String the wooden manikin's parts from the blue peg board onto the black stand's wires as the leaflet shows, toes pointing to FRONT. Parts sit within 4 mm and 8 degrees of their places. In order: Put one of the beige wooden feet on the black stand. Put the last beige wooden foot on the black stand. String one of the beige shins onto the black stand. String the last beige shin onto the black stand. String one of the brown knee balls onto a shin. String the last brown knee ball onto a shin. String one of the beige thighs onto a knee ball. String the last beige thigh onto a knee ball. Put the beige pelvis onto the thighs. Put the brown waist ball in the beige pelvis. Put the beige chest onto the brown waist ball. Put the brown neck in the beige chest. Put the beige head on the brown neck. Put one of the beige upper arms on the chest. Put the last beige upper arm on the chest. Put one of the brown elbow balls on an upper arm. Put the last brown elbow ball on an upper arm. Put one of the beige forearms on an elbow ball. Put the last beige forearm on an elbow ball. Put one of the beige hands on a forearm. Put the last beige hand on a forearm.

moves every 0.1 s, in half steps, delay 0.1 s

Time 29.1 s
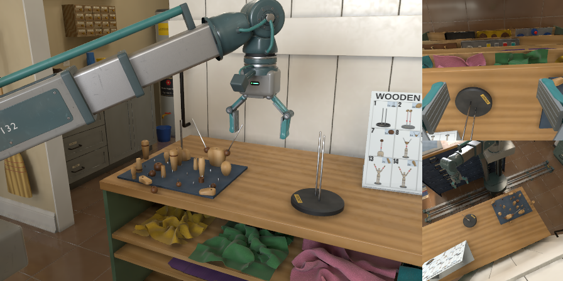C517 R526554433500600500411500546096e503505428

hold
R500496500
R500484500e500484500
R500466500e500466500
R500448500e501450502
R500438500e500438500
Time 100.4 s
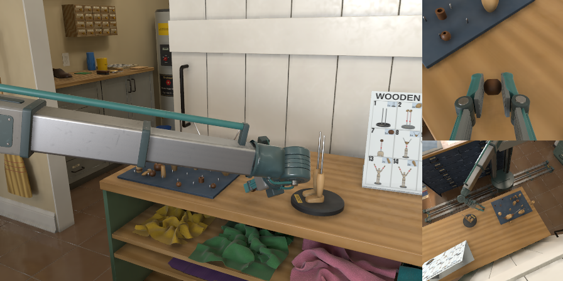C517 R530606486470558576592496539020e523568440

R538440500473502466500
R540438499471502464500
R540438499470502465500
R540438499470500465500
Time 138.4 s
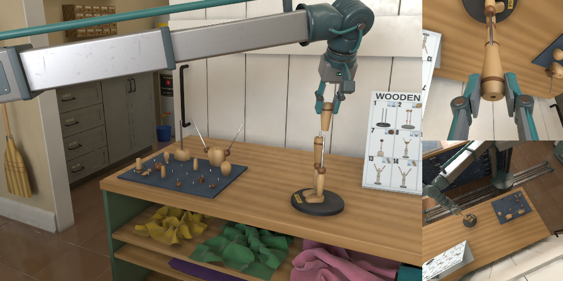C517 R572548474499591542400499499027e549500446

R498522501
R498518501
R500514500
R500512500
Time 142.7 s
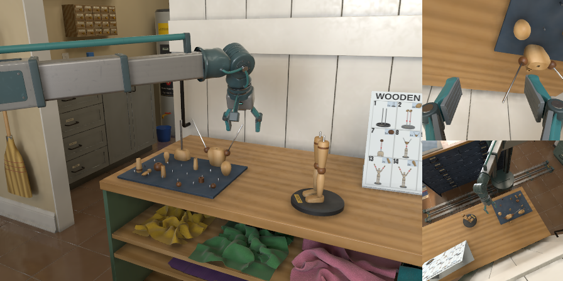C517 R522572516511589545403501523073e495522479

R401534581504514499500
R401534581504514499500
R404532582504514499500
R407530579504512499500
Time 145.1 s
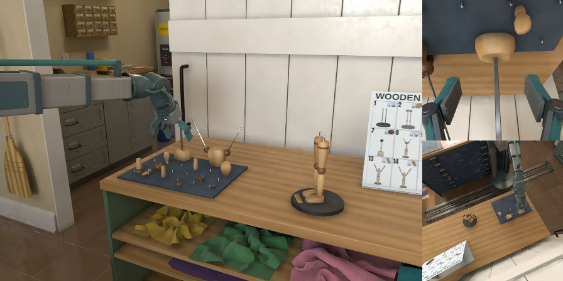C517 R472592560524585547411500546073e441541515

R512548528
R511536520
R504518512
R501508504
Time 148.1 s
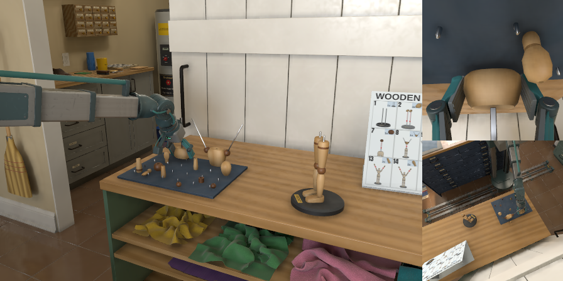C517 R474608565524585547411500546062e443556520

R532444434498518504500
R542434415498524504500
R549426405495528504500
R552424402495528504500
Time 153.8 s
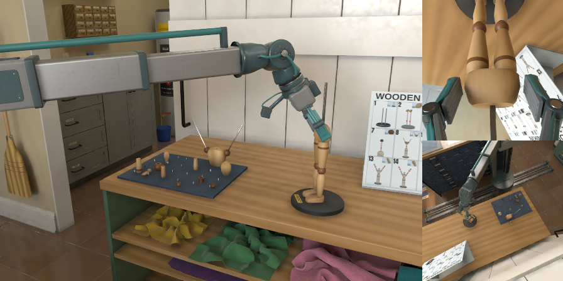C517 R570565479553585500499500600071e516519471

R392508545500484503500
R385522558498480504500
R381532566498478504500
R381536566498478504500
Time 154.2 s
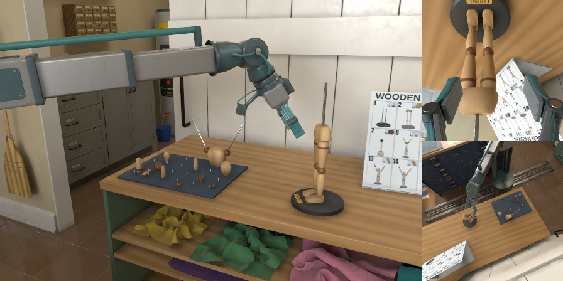C517 R553566485552585504491500600071e500519474

R381536566500478503500
R383534568500476503500
R381532566500476503500
R381534566501476504471
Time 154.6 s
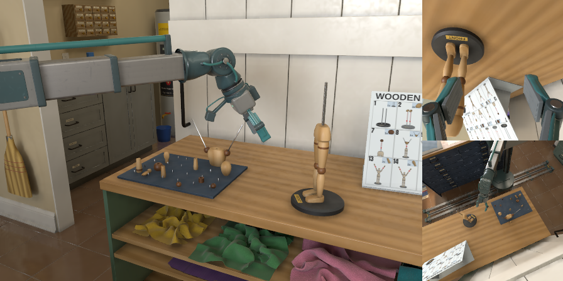C517 R532572497550586510478501598071e481524480

R380534567501476504500
R383534568500476503500
R383532568500476503500
R383534568500478503500
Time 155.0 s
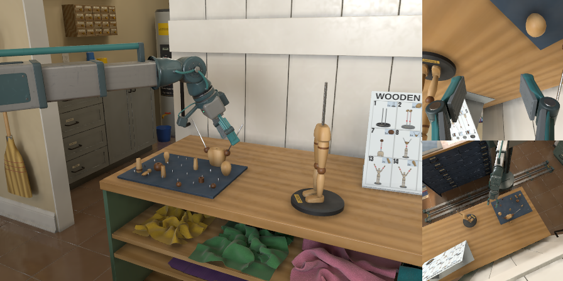C517 R511578509546587517464501593057e464528486

R380534567501478502500
R380534567501476502500
R381534566500476500500
R381534566500476500500
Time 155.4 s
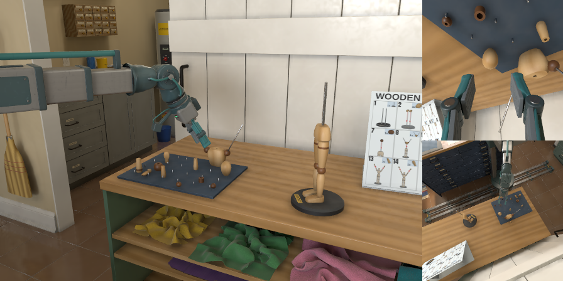C517 R490584521543587523452500588042e446533492

R381534566500476500500
R383532565503476500500
R392530560503478500500
R404530553503482500500
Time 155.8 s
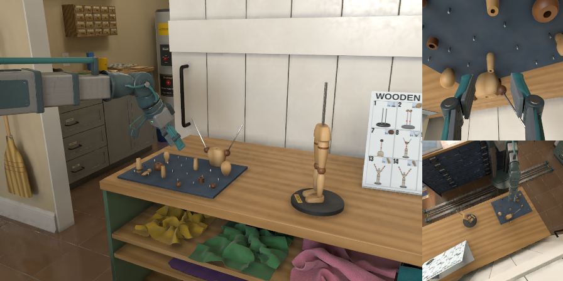C517 R470589532540587529440501580042e429538498

R433534538503486500500
R459542522
R485542510500496500500
R495536504
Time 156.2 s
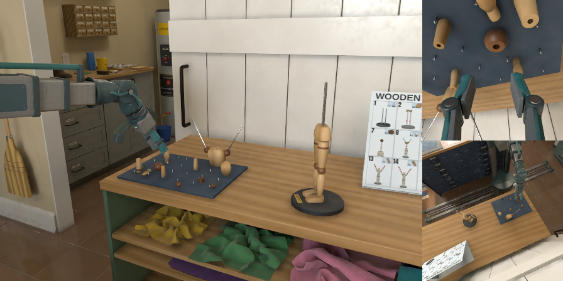C517 R456596539537586534433500574042e419543502

R498522501
hold
hold
hold
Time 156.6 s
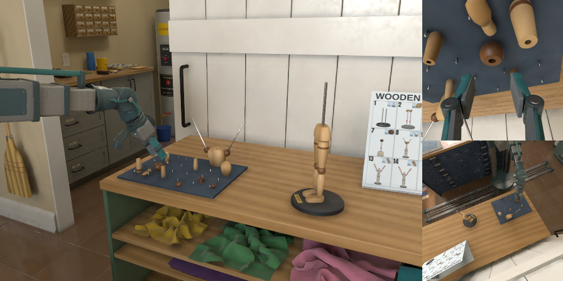C517 R456600540537587534432500574042e418547502

R502518499
R500536497
R499550498501500502500
R500552500
R500538500
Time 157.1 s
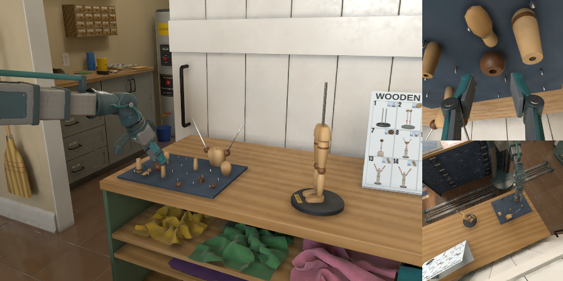C517 R456605540537587534432500574042e418551502

R500522500
hold
hold
R500500500500500500460
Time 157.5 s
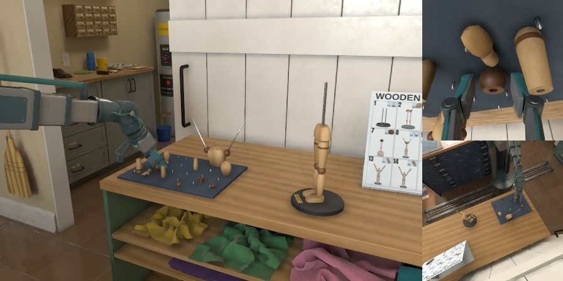C517 R456610540536587534432499574042e419555502

R500500500500500500460
R500500500500500500460
R500500500500500500461
hold
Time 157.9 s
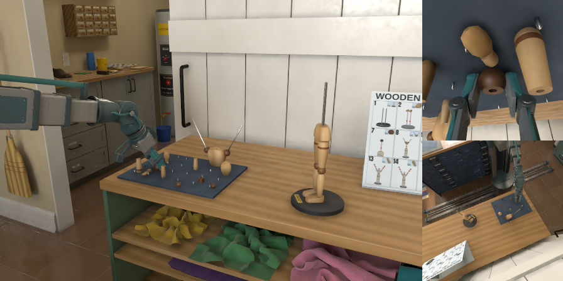C517 R456610540537587534432499574030e419555502

hold
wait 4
R500488500
R504474499
R520462489500498500500
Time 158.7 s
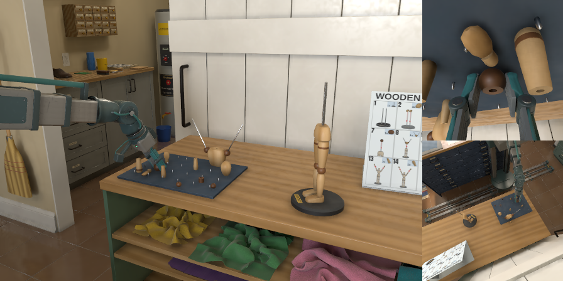C517 R456610540536587534432499574030e419555502

R541456478500496500500
R567446465500492500500
R586436454498490501500
R598426450498488501500
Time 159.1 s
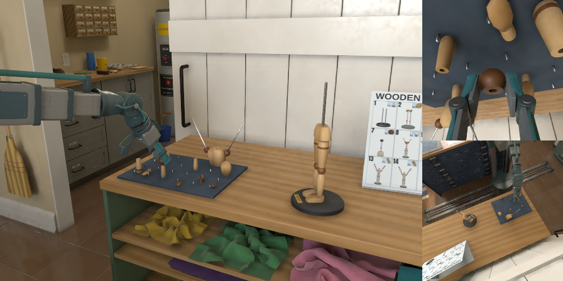C517 R461602537536587535431499572030e424549499

R601424448500488500500
R601426448500488500500
R600426446500488500500
R601426448500488500500
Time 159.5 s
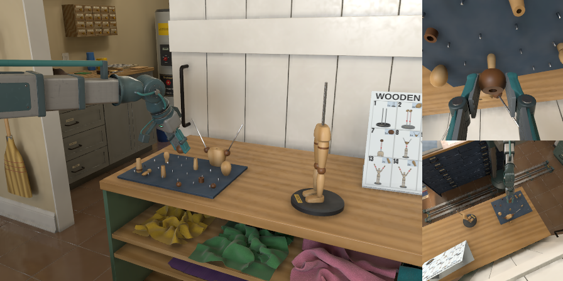C517 R479589528532587537426499567030e441538491

R603424446500488500500
R601426448500488500500
R600424446500488500500
R600426446500488500500
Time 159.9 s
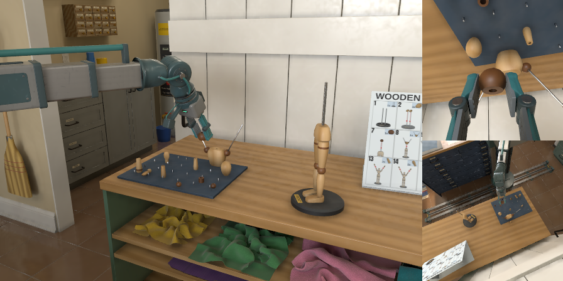C517 R496576518529587539421499561030e459527483

R602424445500488500500
R603424446500488500500
R601426448500490500500
R601426448500490500500
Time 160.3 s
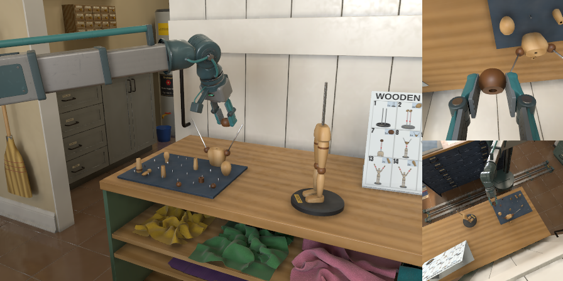C517 R514563509526587542416498555030e477516475

R601426448502488499500
R601424448502488499500
R601424448500488500500
R600424446500488500500
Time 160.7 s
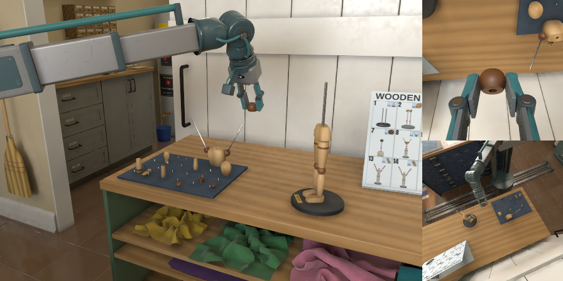C517 R532550500523587544413498549030e495504467

R602426445500488500500
R601424448502488499500
R601426448502488499500
R601424448502488499500
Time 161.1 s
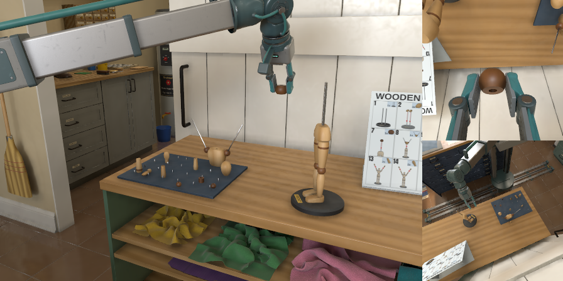C517 R549537490519587545409498542030e515492458

R597428448502488499500
R585438453500490500500
R568452464500492500500
R545482477
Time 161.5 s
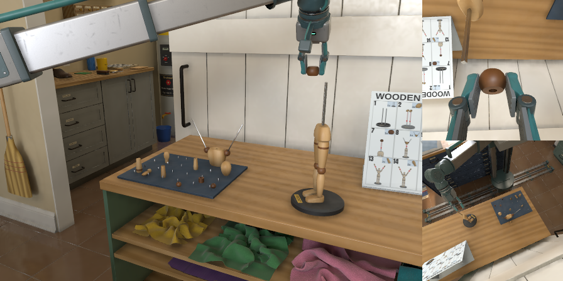C517 R566524481517587547407498536030e533481450

R524512489
R509530495
R502532499
R500520500
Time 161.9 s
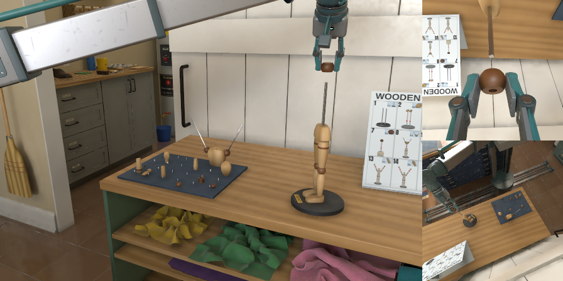C517 R572524478515587548406498534030e540480447

hold
hold
hold
R499510498
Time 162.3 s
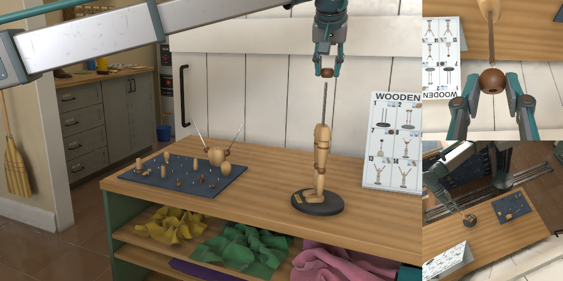C517 R572526478516587548406498534030e540482447

R499518498503498500500
R499522498
R500518500
R500514500
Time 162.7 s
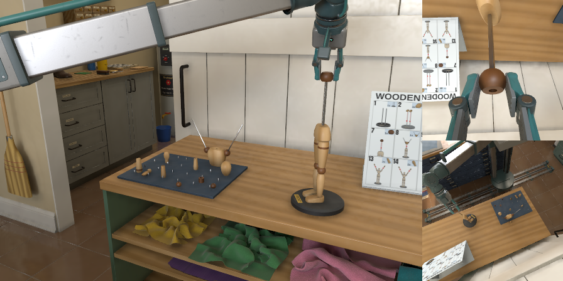C517 R572529478515586549406498533030e540485447

R500510500
R500506500
hold
hold
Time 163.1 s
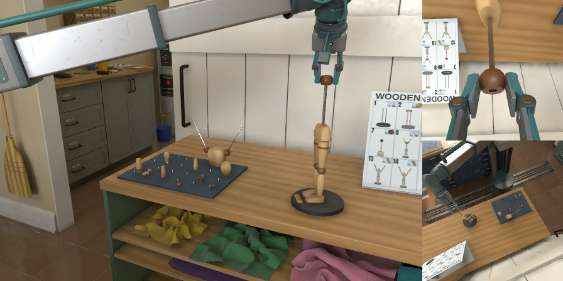C517 R572531478515586549406498533030e540487447

R500514500
R500530500
R500552500
R500566500
R500576500
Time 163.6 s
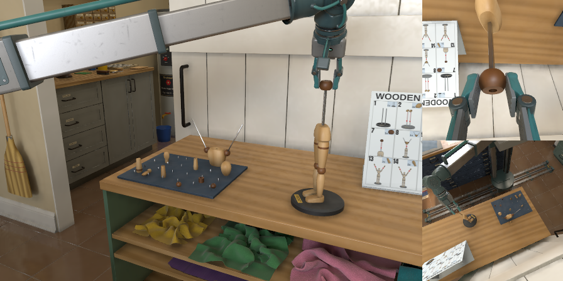C517 R572535478515586549406498533030e540491447

R500578500
R500576500
R499570498
R499556498
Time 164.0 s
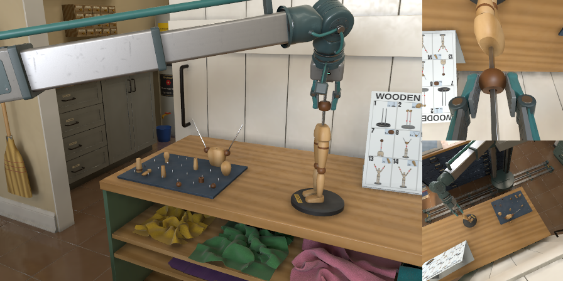C517 R572548478515586549406498533030e539503446

R500540500498500501510
R500520500
hold
hold
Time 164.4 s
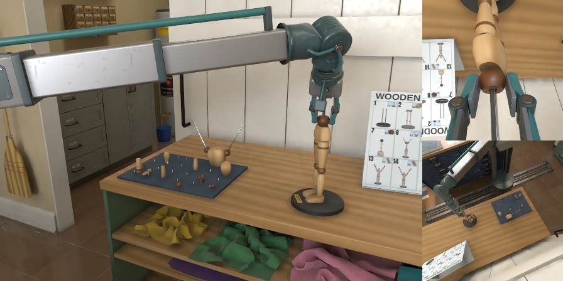C517 R572556478515586548406498533033e539510447

hold
hold
R494494487
R489486473
R479478463499498498500
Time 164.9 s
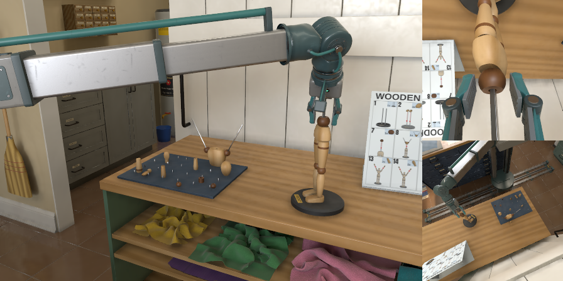C517 R572556478514586548406497533040e539509446

R470476465496496495500
R454478481494490492500
R436478497490484490500
R412478511486476488500
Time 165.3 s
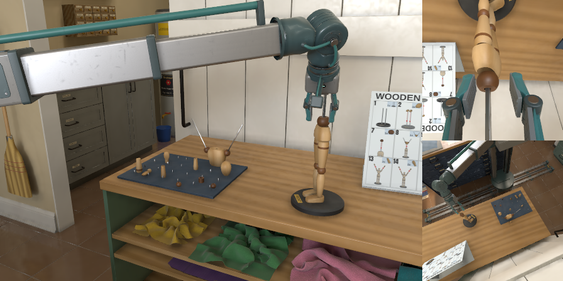C517 R567552472515587547405500531040e534506442

R391476520480470485500
R382478525478466485500
R383478527478466485500
R394486533479466486500
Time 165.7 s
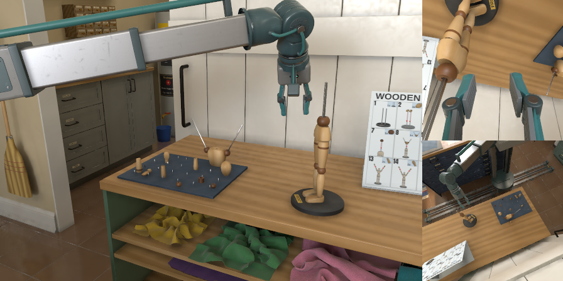C517 R550548475516590540402511514040e517501447

R405494538478466489509
R415504544480466491500
R424512553480468491500
R433522561480468491500
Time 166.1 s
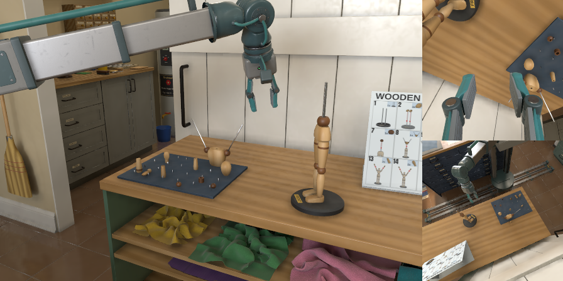C517 R532547481515594532402519492042e500498457

R442528569480466491500
R451538577481466492500
R459548584479464493500
R465558594479464493500
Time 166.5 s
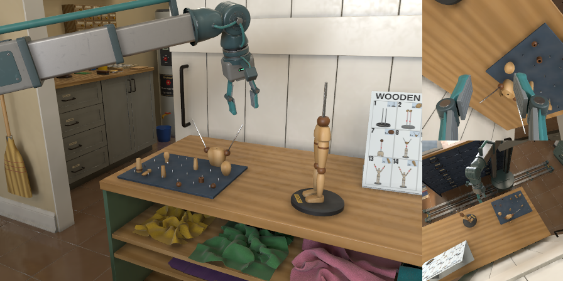C517 R522551492515596523407522470049e490501470

R470564603478462495500
R471566605478462495500
R473562601479464496500
R477552580485470497500
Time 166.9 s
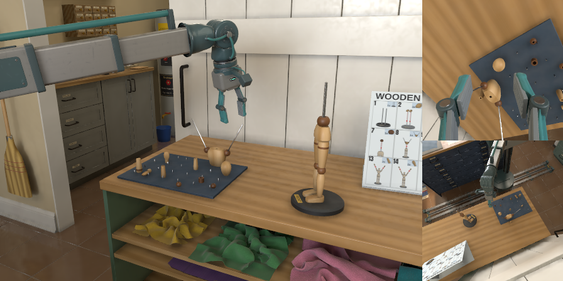C517 R516562510515598514417520447049e486509490

R484536556489478499500
R491520530
hold
hold
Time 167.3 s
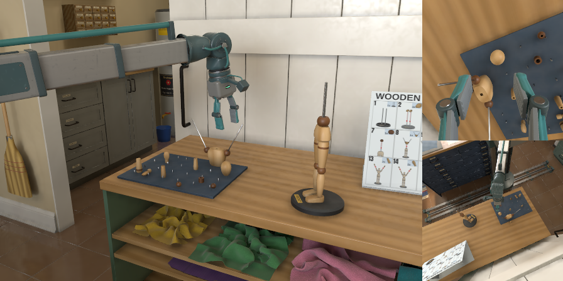C517 R513569521514599508427516434049e483515503

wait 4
R502500499
hold
hold
hold
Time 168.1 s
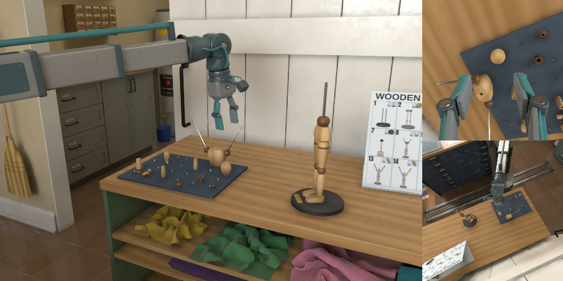C517 R513570521514599508427516434049e484515504

R497508515496494498500
R491520533493488498500
R483538562487478500500
R476554583483470501500
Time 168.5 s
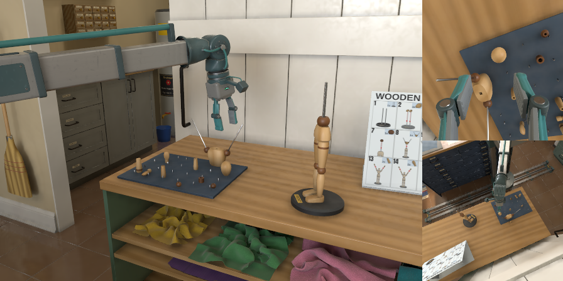C517 R512572525515599506430515431049e483517506

R473564601480462501500
R471566602477462500500
R474558590480466501500
R479550570486474501500
